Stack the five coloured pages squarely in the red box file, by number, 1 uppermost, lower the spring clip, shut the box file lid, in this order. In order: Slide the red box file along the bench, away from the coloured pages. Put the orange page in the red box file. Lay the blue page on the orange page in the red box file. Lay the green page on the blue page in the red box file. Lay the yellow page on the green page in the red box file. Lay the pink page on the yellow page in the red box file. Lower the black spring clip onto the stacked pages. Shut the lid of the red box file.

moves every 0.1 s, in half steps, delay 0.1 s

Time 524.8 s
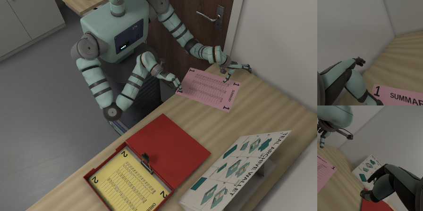C556 R506735434550578462558437448015t513520604i513558605m506536562e429739406 L583748455521595476406513469081t512531589i518390589m504389591e529748519

R507544597482482476500e528510526
R505544597482484476500e532514534
R505544597482484474500e533514541
R505550592482482474500e532516545
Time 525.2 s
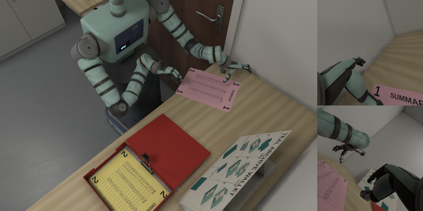C556 R508745456569560459549420466015t513520604i513558605m506536562e436742414 L583748455521595476406513469081t512531589i518390589m504389591e529748519

R503558585482484476500e527518547
R500568573486488480500e517522550
R497572557491490486500e508524546
R496562537494494493500e502520533
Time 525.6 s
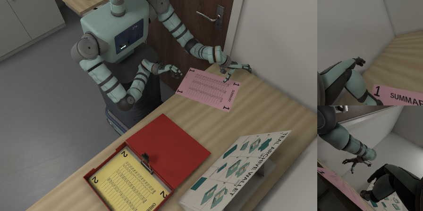C556 R509759472581543460538410480015t513520604i513558605m506536562e440748425 L583748455520595476406513469081t512531589i518390589m504389591e529748519

R496542520497496497500
R497520507
hold
hold
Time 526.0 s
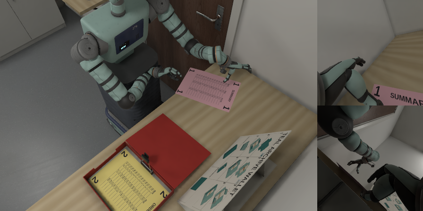C556 R509765475582541461537409482015t513520604i513558605m506536562e439750429 L583748455520595476406513469081t512531589i518390589m504389591e529748518

hold
hold
hold
R496498499
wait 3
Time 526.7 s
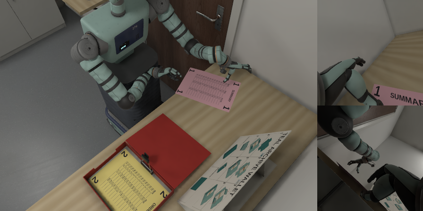C556 R508765475582541461537409481015t513520604i513558605m506536562e439750428 L583748455520595476406513469081t512531589i518390589m504389591e529748519

R510496495t500501500
R523496490t500504500i500497500m500500499
R528496487t500500501i500500501m499500500
R529496486t500503500i500497500m500500499
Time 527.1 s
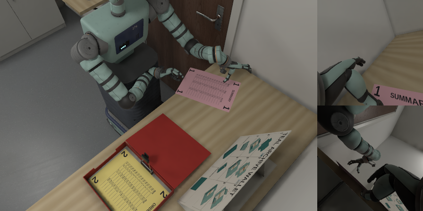C556 R513765473582541461537409482012t513522604i513557605m505536562e441748428 L583748455520595476406513469081t512531589i518390589m504389591e529748519

R527496487t500501500i500499500m500500501
R520496488t500503499i500497499
R509498493t500504499i500496499m500500499
Rt500501500i500499500m500501500
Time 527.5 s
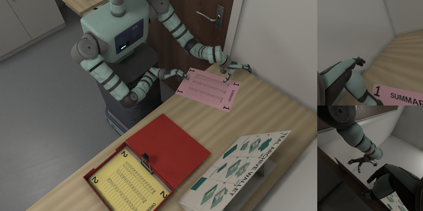C556 R518765470582541461537409481008t513524604i513555605m505536562e443746427 L583748455520595476406513469081t512531589i518390589m504389591e529748518

Rt500502500i500498500m500500499
R497496501t500500501i500501501m500500501
Rt500503500i500497500
Rt500504500i500496500
Rt499505500i500495500
Ri500496500
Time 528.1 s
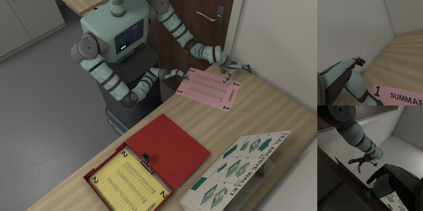C556 R518765470582541461537409481003t513528604i513551605m506536562e443746427 L583748455520595476406513469081t512531589i518390589m504389591e529748518

Rt500504500i501496500
Rt500504500i500495500
Rt500504500i500496500
Rt500504500i501495500
